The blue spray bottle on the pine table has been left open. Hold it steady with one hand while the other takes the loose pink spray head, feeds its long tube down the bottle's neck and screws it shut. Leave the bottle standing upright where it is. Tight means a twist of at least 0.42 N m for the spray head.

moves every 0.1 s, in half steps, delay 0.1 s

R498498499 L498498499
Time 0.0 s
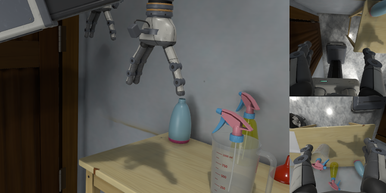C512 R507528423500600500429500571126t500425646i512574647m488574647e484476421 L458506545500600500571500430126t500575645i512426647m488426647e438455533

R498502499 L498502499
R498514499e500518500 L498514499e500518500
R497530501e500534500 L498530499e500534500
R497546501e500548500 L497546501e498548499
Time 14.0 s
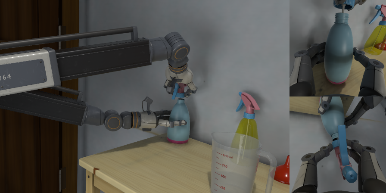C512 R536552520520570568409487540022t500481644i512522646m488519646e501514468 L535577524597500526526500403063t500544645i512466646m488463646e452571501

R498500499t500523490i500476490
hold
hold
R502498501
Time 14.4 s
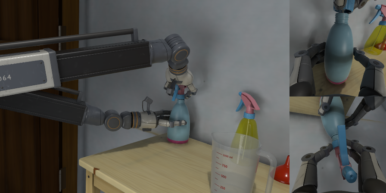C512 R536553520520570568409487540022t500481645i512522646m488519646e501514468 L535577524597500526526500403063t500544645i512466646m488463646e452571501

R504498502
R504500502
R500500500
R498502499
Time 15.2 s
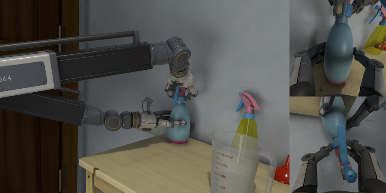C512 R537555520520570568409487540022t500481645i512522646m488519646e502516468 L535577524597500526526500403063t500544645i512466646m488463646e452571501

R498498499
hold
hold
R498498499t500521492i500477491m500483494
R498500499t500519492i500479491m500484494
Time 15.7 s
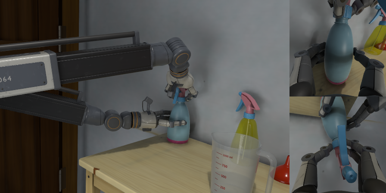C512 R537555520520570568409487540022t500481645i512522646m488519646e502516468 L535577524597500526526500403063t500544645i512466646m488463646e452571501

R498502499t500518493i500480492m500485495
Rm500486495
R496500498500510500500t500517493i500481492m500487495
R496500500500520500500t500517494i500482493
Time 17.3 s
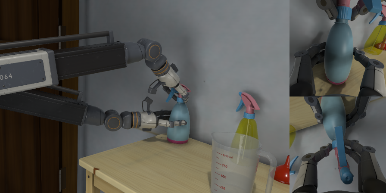C512 R536556520553570547444487582023t500480645i512521646m488519646e483517478 L535577524597500526526500403063t500544645i512466646m488463646e452571501

R495494497t500504499i500496499m500497499
R495492497t500499500i500501500m500501500
R493488496t500498500i500502500m500502500
R486480493498496499500t500497500i500503500m500503500
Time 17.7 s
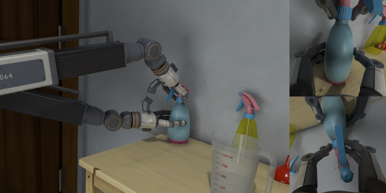C512 R535555520553570547444487582027t500478646i512523646m488521646e482517478 L535577524597500526526500403063t500544645i512466646m488463646e452571501

R480472490494492499500t500496500i500503500m500504500
R474468489490484497500t500487500i500512500m500512500 L496498498
R469468491487478498500t500480500i500519501m500520501
R464468491487476500500t500478499i500522500m500522500
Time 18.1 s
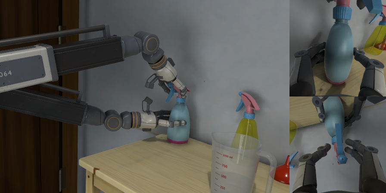C512 R531550518549573548436493576049t500467646i512533647m488532647e480511476 L535577524597500526526500403063t500544645i512466646m488463646e452571501

R465470493485476499500t500484500i500515500m500516500
R467474499487480498500
R470480505492486498500t500497500
R474486511
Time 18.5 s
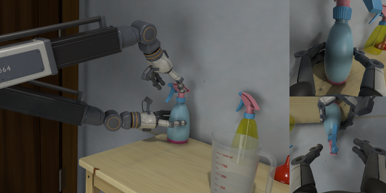C512 R524545518543576548426500567079t500451646i512548647m488547647e477505475 L535577524597500526526500403063t500544645i512466646m488463646e452571501

R477492515m500501500
R478496520
R477498522500498500500
R477498527
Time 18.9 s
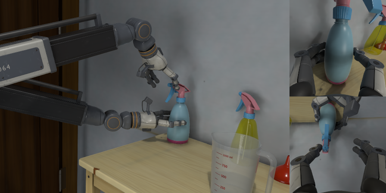C512 R520545522543576548425500566081t500450645i512548647m488548647e474505478 L535577524597500526526500403062t500544645i512466646m488463646e452571501

R478498534
R483498538
R488498541t500503500
R498498539
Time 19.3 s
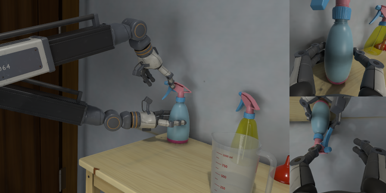C512 R517545529543577548425500566082t500449645i512548647m488548647e472505484 L535577524597500526526499403062t500544645i512466646m488463646e452571501

R505498539t500504500
R513498531
R516498526t500504500
R515498519t500504501
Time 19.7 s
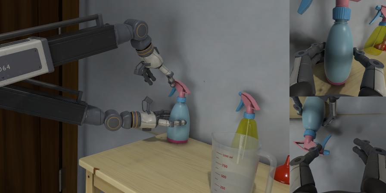C512 R519545535543577548425500566079t500451645i512548647m488548647e474505491 L535577524597500526526499403063t500544645i512466646m488463646e452571501

R512496513500500500500
R506496505
Rt500499500
hold
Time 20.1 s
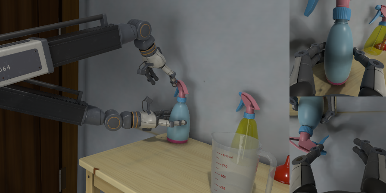C512 R521545537543577548425500566076t500454646i512548647m488548647e476505493 L535577524597500526526500403062t500544645i512466646m488463646e452571501

Rt500497500
hold
R507496504t500497500
R513496509t500496500
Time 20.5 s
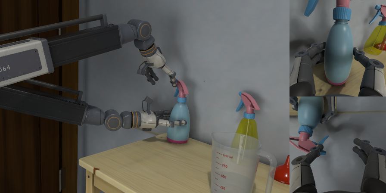C512 R521545537543577548425500566077t500453646i512548647m488548647e476505493 L535577524597500526526500403062t500544645i512466646m488463646e452571501

R523496512t500496499
R530496511t500496499
R536496505
R537496499
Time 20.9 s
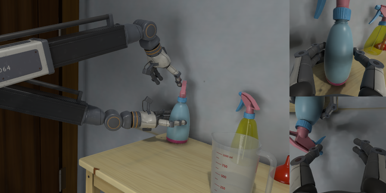C512 R526545540543577548425500566079t500451645i512548647m488548647e480504495 L535577524597500526526500403062t500544645i512466646m488463646e452571501

R539496491
R538496483
R534498473
R530498464t500497500
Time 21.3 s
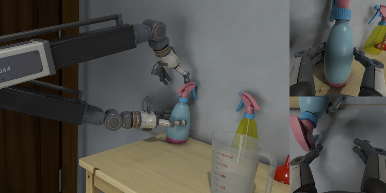C512 R535545537543577548425500566079t500452645i512548647m488548647e489504493 L535577523597500526526501403062t500544645i512467646m488463646e452571501

R522500457
R512500454
R500502451 L497500505
R491502453
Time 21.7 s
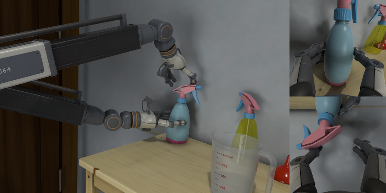C512 R538545529543577548425501566080t500451645i512548647m488548647e491504486 L535577523597500525525501403062t500544645i512467646m488463646e452571501

R482502457t500497500
R474500462
R468500470
R463500476
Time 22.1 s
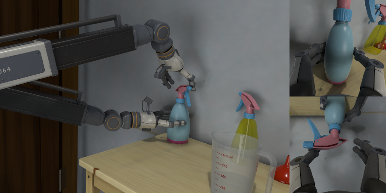C512 R533545521543577548425501566082t500448645i512548647m488548647e487505479 L535577523597500526526501403062t500544645i512467646m488463646e452571501

R459498484t500501501
R458496490
R458496499t500503501
R459498506t500503500
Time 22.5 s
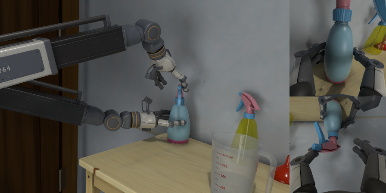C512 R526546519543577548425500566083t500448646i512548647m488548647e479505476 L535577524597500526526500403062t500544645i512467646m488463646e451571501

R459498515t500503500
R462498521t500504499
R469496529
R476496533t500505500
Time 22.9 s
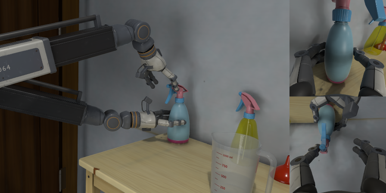C512 R519546523543577548425500566082t500448645i512548647m488548647e473506479 L534577524597500526526499403062t500544645i512466646m488463646e451571501

R483496538t500505500
R488498541
R500498540t500506500
R507498539
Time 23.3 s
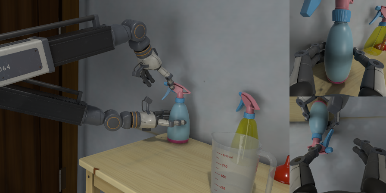C512 R517546531543577548425500567081t500450645i512548647m488548647e472506486 L535577524597500526526499403062t500544645i512466646m488463646e452571501

R517496538
R521498533t500504500
R521498524
R517496515
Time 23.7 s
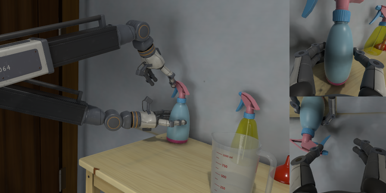C512 R520546537543577548425500567077t500454645i512548647m488548647e475505491 L535577524597500526526499403062t500544645i512466646m488463646e452571501

R505488503t500499500
R495480488500496500500
R492468462496486503500t500497500
R499462441494478504500t500497500
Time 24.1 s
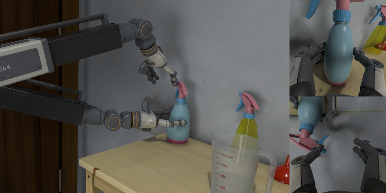C512 R521543535540578549423500564076t500454645i512548647m488548647e477502490 L535577524597500526526500403062t500544645i512466646m488463646e452571501

R513470426491472504500t500496500
R525482425490470506500
R538494425492472507500
R544502431493474505500
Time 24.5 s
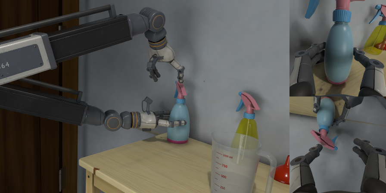C512 R525539520527582551412500547080t500451645i512548647m488548647e488497477 L535577524597500526526500403062t500544645i512466646m488463646e452571501

R541508442494480504500
R530512459
R515508479497496501500
hold
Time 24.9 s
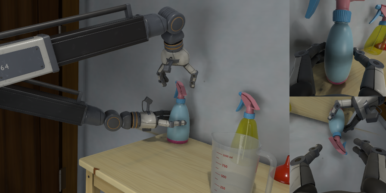C512 R532542511521584550408500538080t500451645i512548647m488548647e498498470 L535577524597500526526500403062t500544645i512466646m488463646e452571501

hold
R496496498
R497498501t500505500i500496500m500496500
R501510507500498500500t500506500i500495500m500495500
R505524516500494500500i500495500m500495500
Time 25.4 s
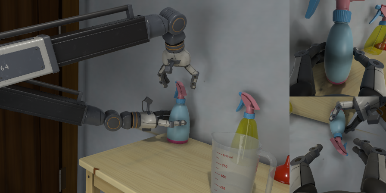C512 R532543512520584550407500538074t500454645i512545647m488545647e498499470 L535577524597500526526500403062t500544645i512466646m488463646e452571501

R507534522500492500500i500495500m500495500
R507538526501494498500t500504500i500495500m500495500
R507542526500496500500t500504500i500495500m500495500
R505538525t500505500i500495500m500495500
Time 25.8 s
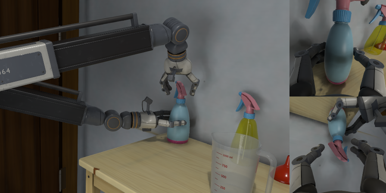C512 R534551517518584551406500534064t500459645i512540647m488540647e501505474 L535577524597500526526500403062t500544645i512466646m488463646e452571501

R505532521t500505500i500495500m500495500
R503522515t500505500i500495500m500495500
R502514510t500505500i500495500m500495500
R499508506t500505500i500495500m500495500
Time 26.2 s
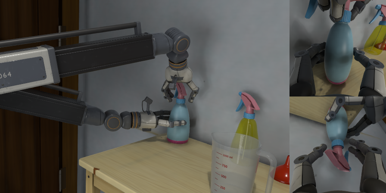C512 R536557520518584551406500533053t500464645i512534647m488534647e503510478 L535577524597500526526500403062t500544645i512466646m488463646e452571501

Rt500505500i500495500m500495500
Rt500505500i500495500m500495500
Rt500505500i500495500m500495500
Rt500505500i500495500m500495500
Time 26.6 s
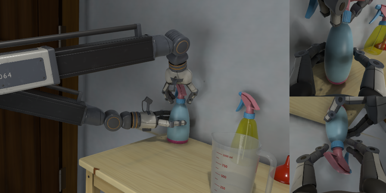C512 R536558521518584551406500533042t500470645i512529647m488529647e503511478 L535577524597500526526500403062t500544645i512466646m488463646e452571501

Rt500505500i500495500m500495500
Rt500505500i500495500m500495500
Rt500505500i500495500m500495500
Rt500505500i500495500m500495500
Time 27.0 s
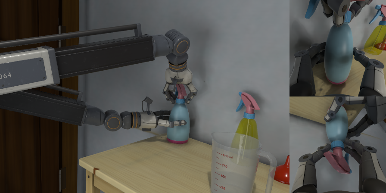C512 R536558521518584551406500533031t500475645i512523647m488523647e503511478 L535577524597500526526500403062t500544645i512466646m488463646e452571501

Rt500499500i500495500m500495500
R498498499501502498500i500495500m500499500
R497498501501510498500t500502500i500499500m500499500
R497498501500522500500t500514496i500494498m500492498
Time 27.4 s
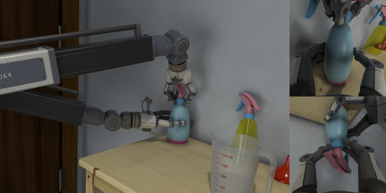C512 R536558521520584551407500536029t500474646i512519647m488521647e502511478 L535577524597500526526500403062t500544645i512466646m488463646e452571501

R496496503500532500500t500524492i500487495m500485495
R495496502500538500500t500521492i500486495
R495496502500540500500t500521492i500485495m500483494
R495496502500540500500t500523490i500483494m500481493
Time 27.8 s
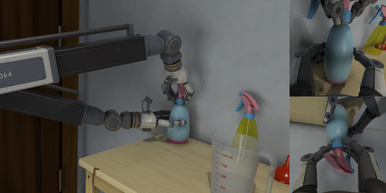C512 R536558521530584545416500555024t500478645i512519646m488521647e497511480 L535577524597500526526500403062t500544645i512466646m488463646e452571501

R494496504501540498500t500525488i500482492m500479491
R496496503501538498500t500527487i500481492m500478491
R496496503500536500500
R496496503500536500500i500483493
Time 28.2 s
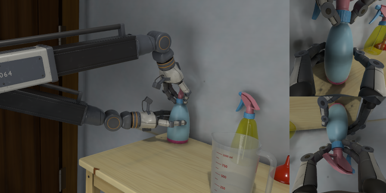C512 R535558521542584535436500577024t500478645i512518645m488520646e489511486 L535577524597500526526500403062t500544645i512466646m488463646e452571501

R496496503500534500500
R496496503500530500500
R499496502501526498500
R497496501501520498500
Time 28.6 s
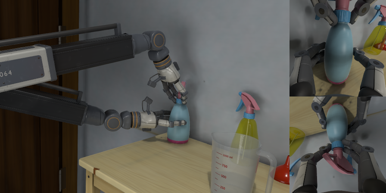C512 R535558521548584525453500588024t500478645i512518645m488520646e486511491 L535577523597500525525499403062t500543645i512466646m488462646e452571501

R497496501501514498500
hold
hold
R499496502500516500500
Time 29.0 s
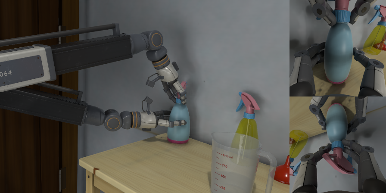C512 R535558521549584523457500590024t500478645i512518645m488520646e485511492 L535577523597500525525499403062t500543645i512465647m488462647e452571502

R499496502500528500500
R498496504500536500500
R498496504498536499500
R497496501499530497500
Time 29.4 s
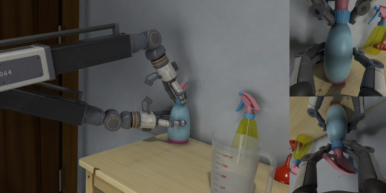C512 R535558522552584513476500597024t500479645i512519645m488520646e484511498 L535577523597500524524499403062t500543645i512465647m488462647e452571502

R497496501499524497500
R498496499501516498500
hold
hold
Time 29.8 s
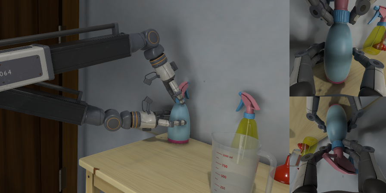C512 R535558522553584509484499599023t500479645i512519645m488520646e483511500 L535577523597500524524499403062t500542645i512465647m488461647e452571502

R500496500498506499500
hold
hold
R498496499499498497500t500520491i500486496m500484494
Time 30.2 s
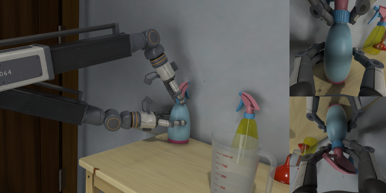C512 R535558522553584508485500599023t500479645i512519645m488520646e484511501 L535577523597500524524499403062t500542645i512465647m488461647e452571502

R498496499499492497500t500507498i500495499m500494498
R499496497499488497500t500499500i500501500m500501500
R497494496500486500500t500498500i500502500m500502500
R497492496500482500500t500498500i500503500m500503500
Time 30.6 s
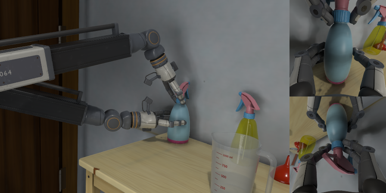C512 R535558522553584513477500597027t500476645i512520645m488521647e484511499 L535577523597500525525499403062t500543645i512465647m488462647e452571502

R496492495500478500500t500497500i500504500m500504500
R496490495498476499500t500488500i500513501m500513500
R494488495500472500500t500480500i500521501m500520500
R490484493501470498500t500481500i500520501m500519500
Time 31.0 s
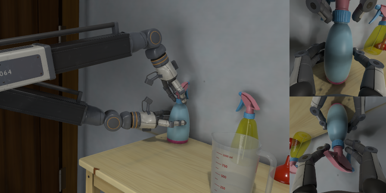C512 R534556521550584522459500591050t500465646i512532646m488533647e485510493 L535577524597500526526500403062t500543645i512466646m488462646e452571501

R488476489501472498500t500488500
R481462484500476500500
R475448478500478500500
R471440474500484500500
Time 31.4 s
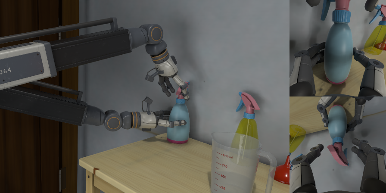C512 R531550518545584531443500582074t500454646i512544647m488545647e483505486 L535577524597500526526500403062t500543645i512466646m488462646e452571501

R471440474500488500500i500501500
R480460483
hold
hold
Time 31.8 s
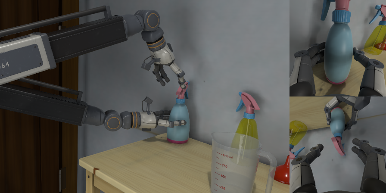C512 R527542515543584533439500579074t500454646i512545647m488545647e481498481 L535577524597500526526500403062t500543645i512466646m488462646e452571501

hold
R493490496t500496500i500505500m500505500 Lt500478498i500518496m500518497
R491482491t500487500i500513500m500513500 Lt500493500i500506499m500506499
R488476485t500482500i500518500m500518500 Lt500501500i500499500m500499500
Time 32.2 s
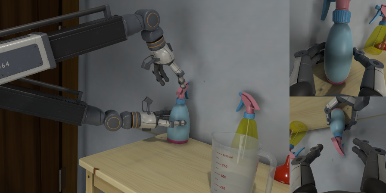C512 R526541514543584533439500579083t500449646i512550647m488549647e480497481 L535577524597500526526500403064t500544645i512466646m488462647e452571501

R488474480t500485500 Lt500501499i500498500m500498500
R486472475 Lt500502499i500497500m500497500
R487474469 Lt500502500i500496500m500496500
R488478462 L496496498t500510501i500483500m500487500
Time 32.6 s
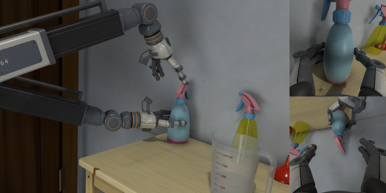C512 R524536509543584533439500579111t500435646i512563647m488563647e478494476 L535577524597500526526500403071t500548645i512461647m488458647e452571501

R491480457 L492496498t500520500i500475500m500480500
R491484455 L485496494t500516501i500477500m500480500
R492484453 L476494494t500510500i500487500m500488500
R495486453 L454492488i500495499
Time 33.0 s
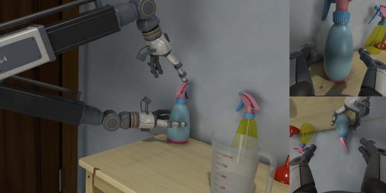C512 R523533500543584533439500579112t500434646i512563647m488563647e476491468 L532577523597500526526500403112t500566646i512437647m488437647e449571500

R495490453 L433488481
R496494455 L415482477t500499500
R496494460 L409474476
R496494469 L413468478
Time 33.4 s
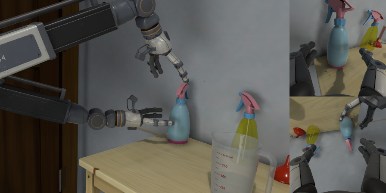C512 R522532491543584533439500579112t500434646i512563647m488563647e475491461 L517574519597500526526500403112t500565646i512436646m488436647e434568496

R497494476 L425466480
R497496487 L447468484
L469476491
L486486497
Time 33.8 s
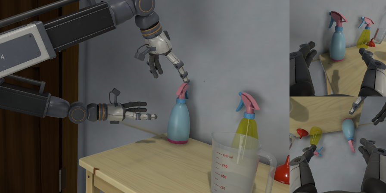C512 R522532488543584533439500579112t500434646i512563647m488563647e475491458 L506569516597500526526500403112t500565646i512436646m488436647e423564493

L494494499
hold
hold
hold
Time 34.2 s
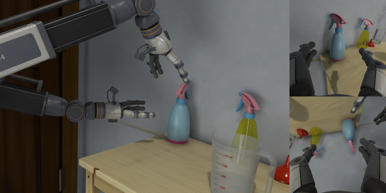C512 R522532488543584533439500579112t500434646i512563647m488563647e475491458 L505568515597500526526500403112t500565646i512436646m488436647e421562493

hold
hold
hold
hold
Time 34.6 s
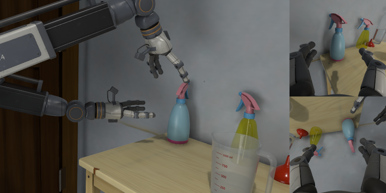C512 R522532488543584533439500579112t500434646i512563647m488563647e475491458 L505568515597500526526500403112t500565646i512436646m488436647e422562493

hold
hold
hold
hold
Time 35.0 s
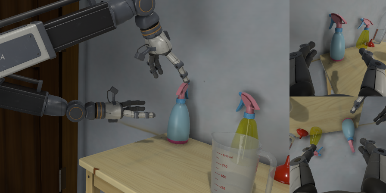C512 R522532488543584533439500579112t500434646i512563647m488563647e475491458 L505568515597500526526500403112t500565646i512436646m488436647e422562493

done
